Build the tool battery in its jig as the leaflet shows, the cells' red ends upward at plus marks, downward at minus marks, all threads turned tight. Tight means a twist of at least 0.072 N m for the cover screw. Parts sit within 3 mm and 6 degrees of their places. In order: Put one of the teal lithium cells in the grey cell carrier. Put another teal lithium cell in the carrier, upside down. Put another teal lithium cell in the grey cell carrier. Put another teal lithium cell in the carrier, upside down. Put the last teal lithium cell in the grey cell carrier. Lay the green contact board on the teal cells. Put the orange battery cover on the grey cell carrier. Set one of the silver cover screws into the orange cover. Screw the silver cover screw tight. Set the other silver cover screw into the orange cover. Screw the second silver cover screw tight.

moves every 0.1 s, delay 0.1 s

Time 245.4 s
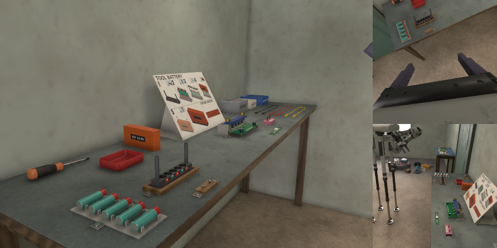C513 R577499367458578546570496571110e517447313

hold
B501498500
B504493502
B509486504
B513480506
B517474507
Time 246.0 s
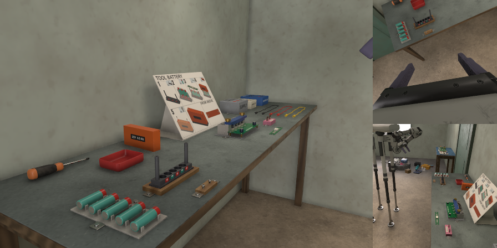C513 R577498373457578545569496572110e517447318

B520468508
B522464509
B524461510
B526460511
B526459511
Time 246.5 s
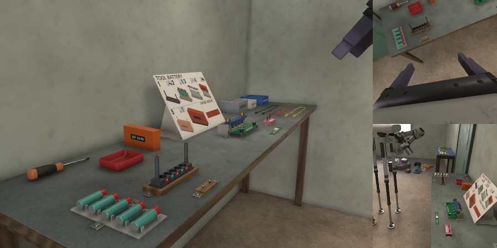C513 R575498393456578544567496574110e517447336

B526460511
B524462511
B522465510
B520469508
B517473507
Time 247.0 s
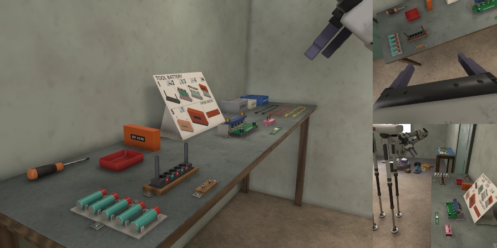C513 R571499414454578542564496577110e516447355

B513479506
B509486504
B504493502
hold
hold
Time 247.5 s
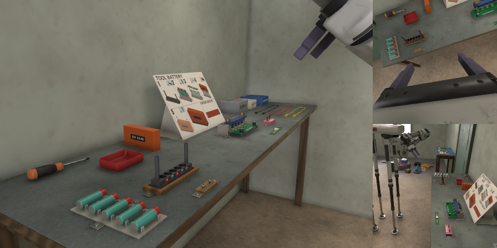C513 R570499421454578541563496578110e516447361

hold
hold
R498501501500500500460
R490504504500498499460e491513503
R480509508499496498460e484525506
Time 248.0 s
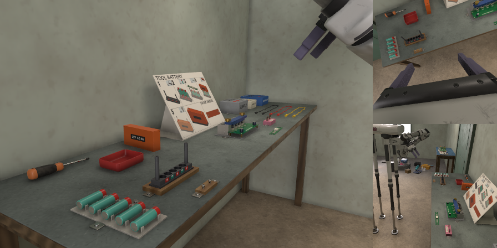C513 R569499421453578541562496578110e514449361

R467511513499493498500e481528497
R456512515499490497460e483526485
R447512514498486496460e484523477
R441513512498483496460e489517473
R437514510498481496466e495509472
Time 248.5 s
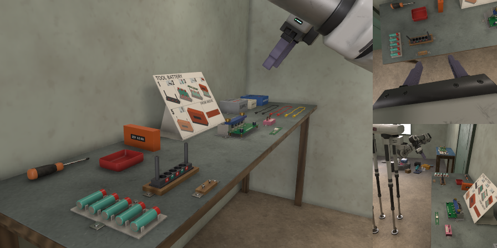C513 R545506428452583528544495590050e505462354

R436514506498479497500
R436514502497478497500
R436515500497477498500
R436517497497475499500
R437518493498474500500
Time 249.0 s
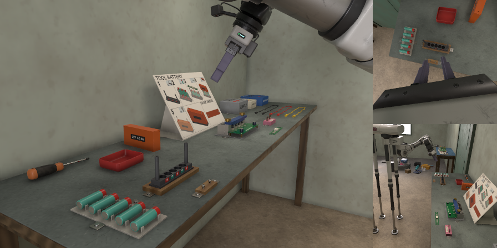C513 R512515430451587502504500600030e504466346

R438518489498474501500
R439519486497474502500e496510502
R441521483496474504500e495511505
R442523481497475505500
R444525478497476506500
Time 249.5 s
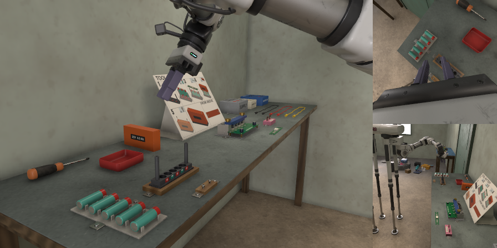C513 R481526422454585474458505591030e502471347

R446527476497477507500
R450531475496478507500
R453534474496480508500
R458538474497482508500e495518509
R464540476497484507500e496519509
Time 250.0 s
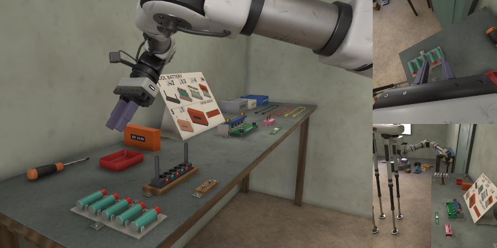C513 R456544409459577450426505568030e499480351

R473540481498487506500
R481538486498490506500
R488534491499493505500
R494530495499495503500
R498523499
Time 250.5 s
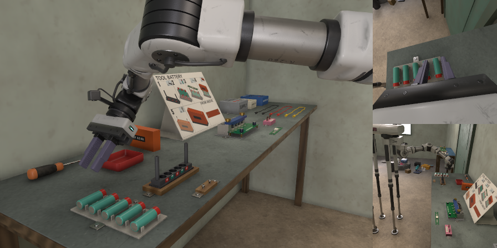C513 R447564402463571440415501553030e497492356

R499516500
R500508500500500501500
hold
hold
hold
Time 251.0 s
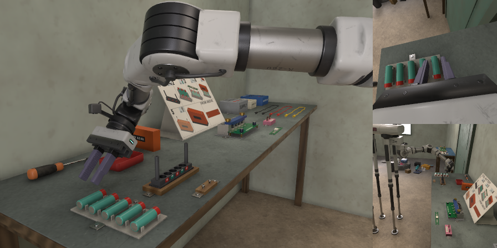C513 R447569402463571440415500552030e497494357

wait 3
R502505502
R505510504
R506515505
R505517504
R503516502501500499500
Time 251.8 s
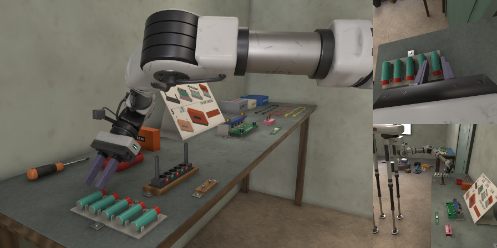C513 R449574403463571440415500552030e497498359

R501514500
R500510500500500500500
R500507500
R500504500
hold
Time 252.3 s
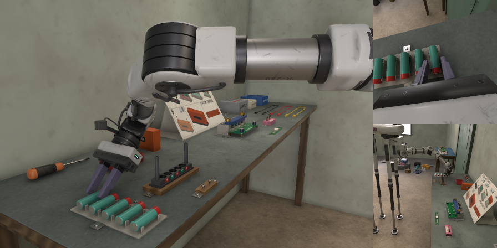C513 R449579403463571440415500552030e496501359

hold
R500500500500500500480
hold
hold
hold
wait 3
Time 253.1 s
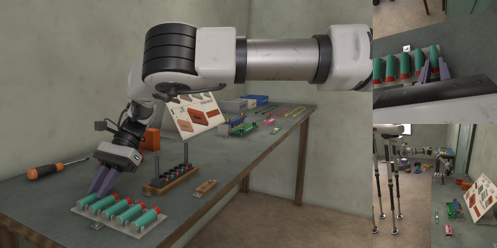C513 R449579403463571440415500552020e496501359

hold
R500489500
R500477500499502499500
R502466501495509492500
R504462502489517485500
R507464504484525478500
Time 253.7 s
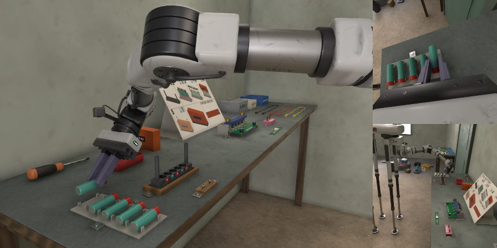C513 R450567404463571440423513563020e497492358

R510468507481531474500
R513472509480533472500
R516476509480533472500
R517481510480532472500
R518484511480532471500
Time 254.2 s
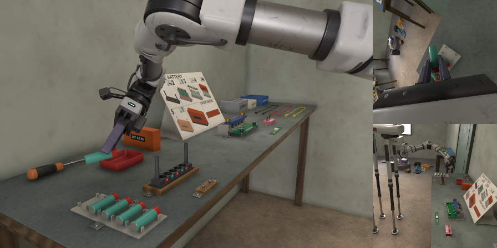C513 R457553408462569439489562578020e499481361

R519486512479532471500
R519488512479532471500
R520490513480532471500
R521491513480532471500
R522493513479532471500
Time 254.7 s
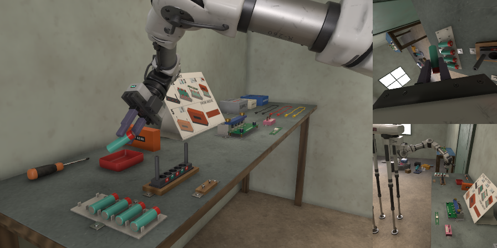C513 R467546415461568438563569536020e502475367

R523495513479532470500
R523496514480531471500
R523497515481529473500
R523499515483526475500e506495516
R522501514485523478500e508492517
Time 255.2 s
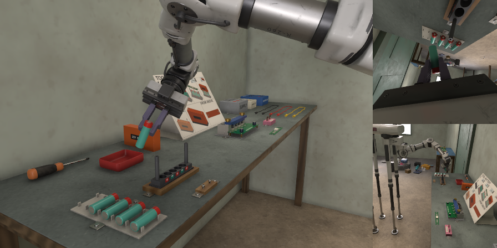C513 R480544422461567437592528473020e504473374

R520502512488519482500
R517505510490515486500
R511508507493510490500
R506509505496506494500
R502506502
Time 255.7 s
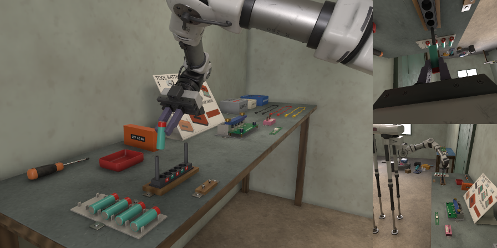C513 R487547427461566436585500448020e506473380

hold
R500500500500500500500
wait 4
R500500498499500499500
R500501496
R500506497
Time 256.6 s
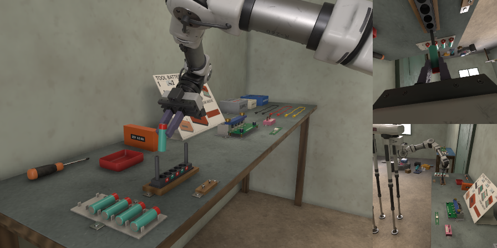C513 R487548427461566436585499447020e506474380

R500512499499500500500
R500519500
R500524500498500501500
R500525500
R499523499499501501500
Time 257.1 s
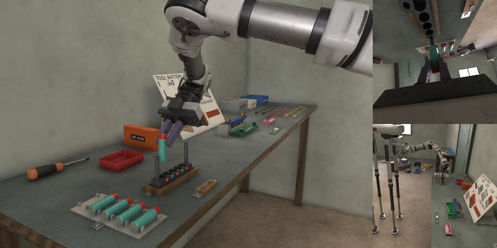C513 R488557426461564434585498447020e505480383

R499517498
R500512499
R500508500
R500506500
R500504501
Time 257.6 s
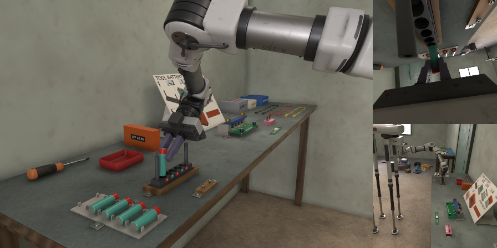C513 R487564425460564434585498447020e504484384

R501503501
R501502502
R501502501
R500503500502500498500
R499503498505500497500
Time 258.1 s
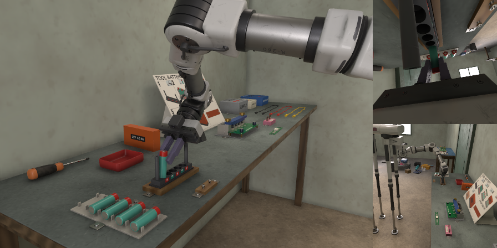C513 R488566426460564434585498447020e504485384

R498502497506499496500
R498502497505500497500
R499502498503500498500
hold
hold
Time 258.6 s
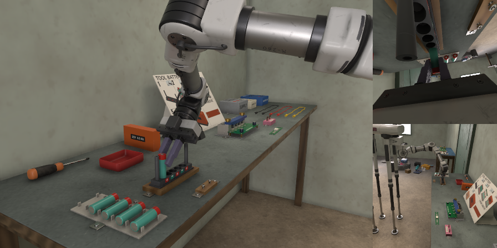C513 R487567425464571440585498447020e502484379

R500504499
R500507499
R499508499
R499507499500500500510
R500504499
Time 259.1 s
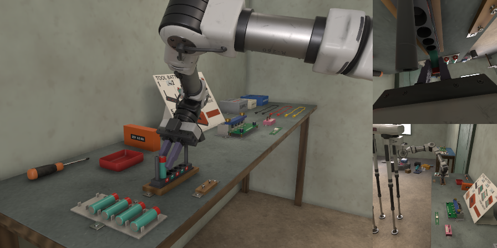C513 R487570425464572440585498447020e502486380

R500502499
hold
R500498500
R500489500
R500479500
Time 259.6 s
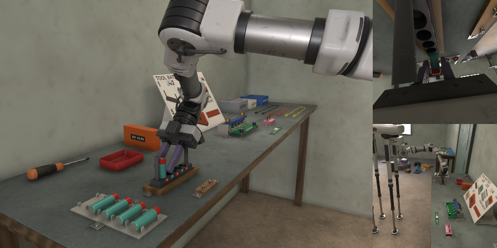C513 R487570425464571440585498447030e502485379

R497470498505500497500
R494466494511500492500
R487470486517500488500
R482477481521500486500
R479485478523500485500
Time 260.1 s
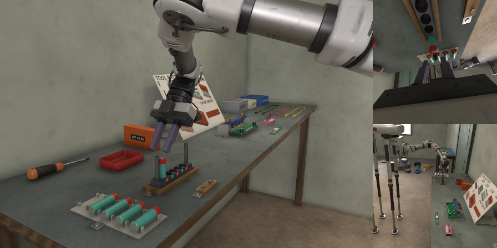C513 R483555421474585455585498447030e501474358

R478491478524500485500
R479496479524500485500
R479499480524500485500e503527439
R480502480524500485500
R480504480524500485500
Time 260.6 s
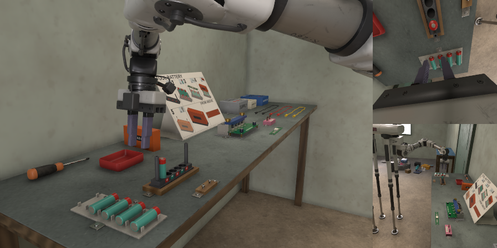C513 R472550410500600498584499446030e502484324

R480507481523500485500
R480509481523500485500
R480513481522500485500
R482516482521500486500
R485519485519500488500
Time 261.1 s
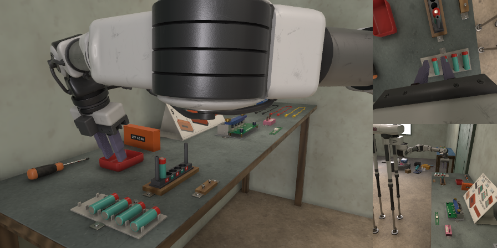C513 R461554400526588540584499446030e507506309

R488521488516500490500
R492522492513500492500
R495523496510500494500
R498519499505500497500
R500514500
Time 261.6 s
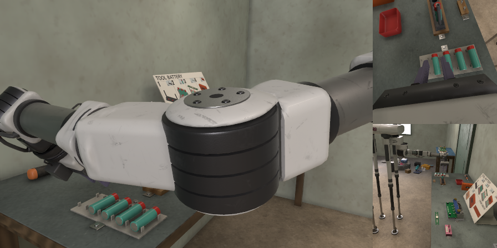C513 R456565395539570561584500446030e509521310

R500508500
hold
R500500500
hold
hold
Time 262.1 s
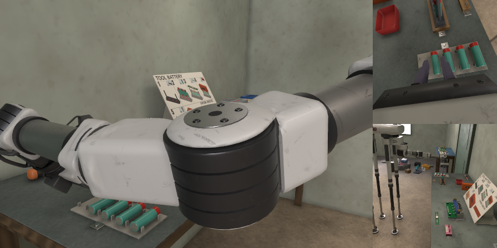C513 R456568395538570560584500446030e509522310

hold
hold
R499507501
R498514501
R498518501
R499516501
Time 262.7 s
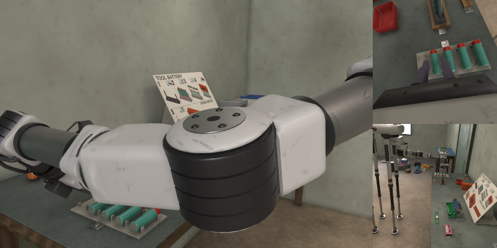C513 R455573396538570560584500446030e509524311

R500513500
R500510500
hold
R500502500
R500500499500500500480
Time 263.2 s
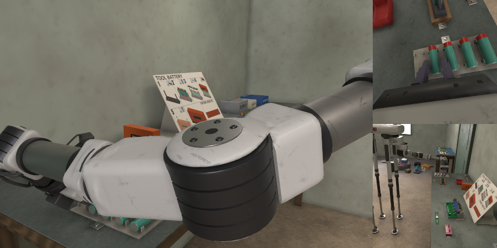C513 R455577396538570561584500446030e509526312

hold
R500500500
hold
hold
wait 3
R500489500
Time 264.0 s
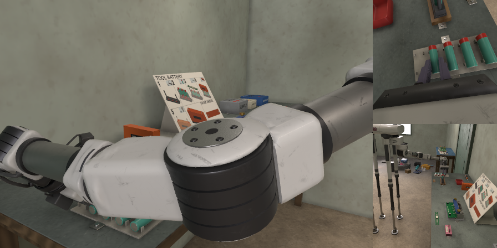C513 R455577396538570561584500446020e509526312

R500477500499500500500
R501466501495500503500
R504460504489500507500
R508459509483500511500
R513463514478500514500
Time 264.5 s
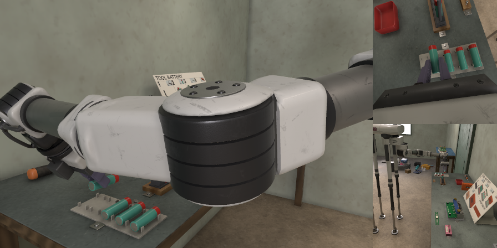C513 R457560397531582549584500447020e507512309

R517469517476501515500
R519475518476501515500
R519480520477500515500
R520484520476500515500
R520486521476500515500
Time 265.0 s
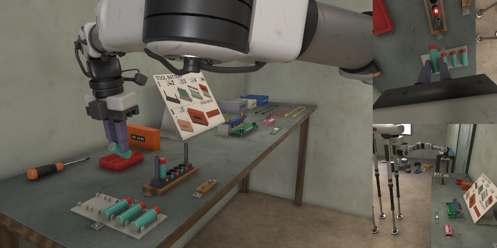C513 R467548407506600506584499446020e503485322

R521488522476500516500
R522491522476500516500
R522493523476500515500
R522494524477500514500
R523496524478500514500
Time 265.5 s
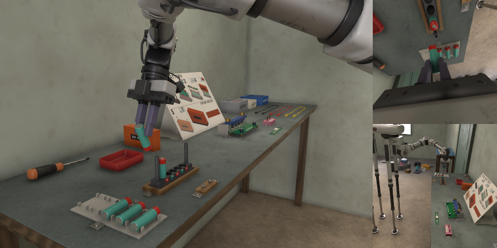C513 R479544419478590463584498446020e502470353

R523498523480500513500
R521500522483500512500
R519503520487500509500
R517506517489500507500
R511508511493500505500
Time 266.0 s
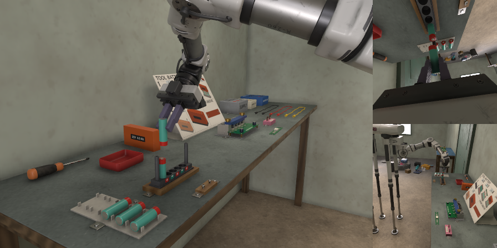C513 R489545429463569438585498447020e506472381

R505509505496500503500
R501506501
hold
R500500500
hold
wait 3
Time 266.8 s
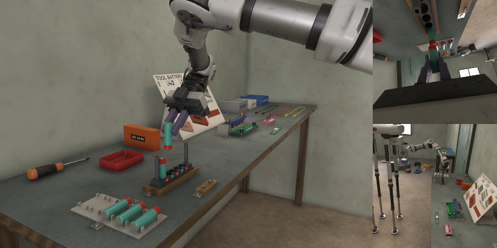C513 R491548431461566436585498447020e507474385

R500506500499499499500
R499513500
R499520500498500500500
R500523500
R500524500499500501500
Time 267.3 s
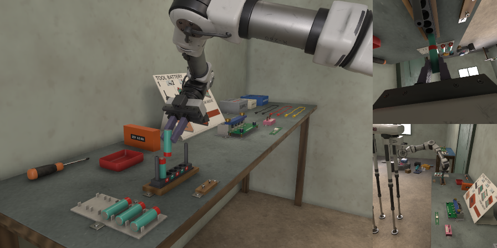C513 R491555431462565434585497447020e507479387

R499523499499500501500
R499518498
R500513498
R500508500
R500505501
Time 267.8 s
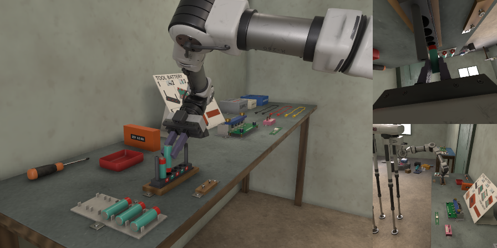C513 R490564430461564433585497447020e506484389

R501504501
R501503501
R501503502
R501502502
R500502500502500499500
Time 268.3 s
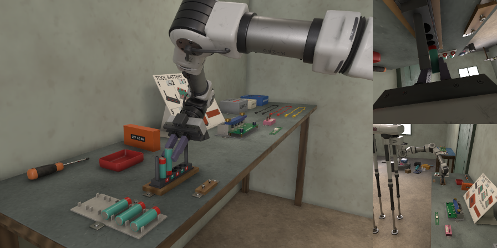C513 R491566431461564433585497447020e506486390

R499502498505500497500
R499503497506500496500
R498503497506500496500
R499502498
hold
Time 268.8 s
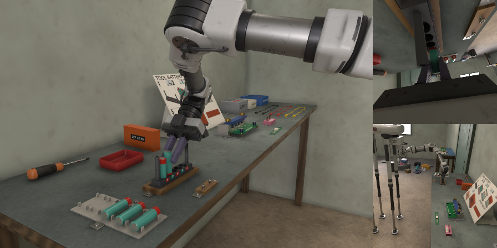C513 R490567430465571439585497447020e504485384

hold
R500500500
hold
R500503500
R500507500
R500508500
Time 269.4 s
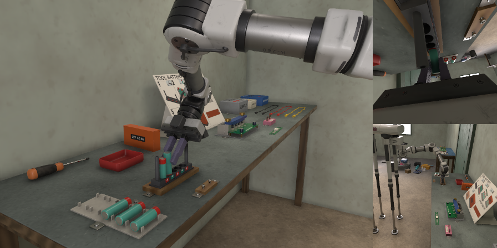C513 R490568430465571439585497447020e504485384

R500508500500500500510
hold
hold
R500502499
R500499499
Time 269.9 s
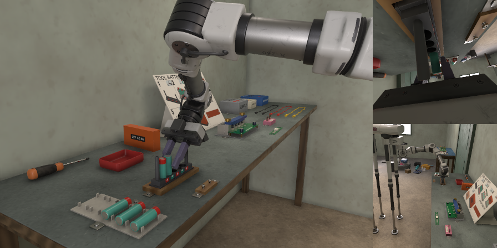C513 R490570430465571439585497447030e504487385

R500489500
R500477500501498501500
R498468496505490508500
R495466492510481516500
R490471485514473523500
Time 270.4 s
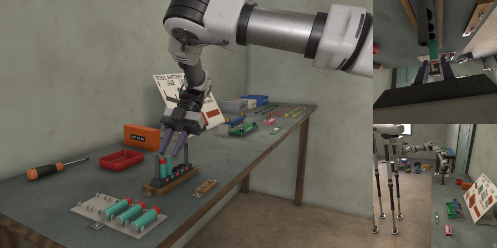C513 R489558428465571439591511460030e504479381

R487479479517469527500
R485486476518466528500
R486491477518465529500
R486495478518466529500
R486497478518466529500
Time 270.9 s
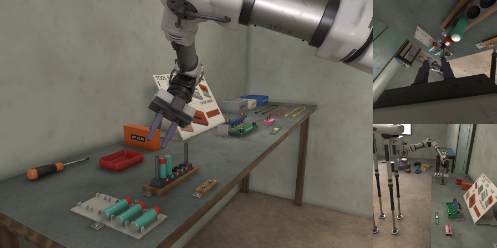C513 R482551417465572440576559526030e503471369

R486498478518465529500
R487500479519465529500
R487503479518466530500
R487504478518466530500
R486506479518466529500
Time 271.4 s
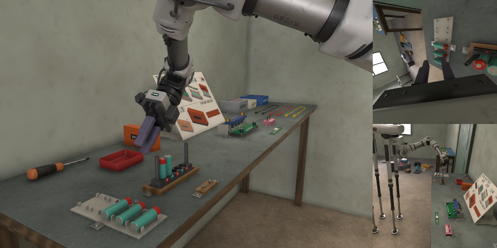C513 R475552405464571440505566575030e503469360

R487508479519466529500
R487511479518466528500
R487514480517468527500
R489517482515471525500
R492520486514475522500
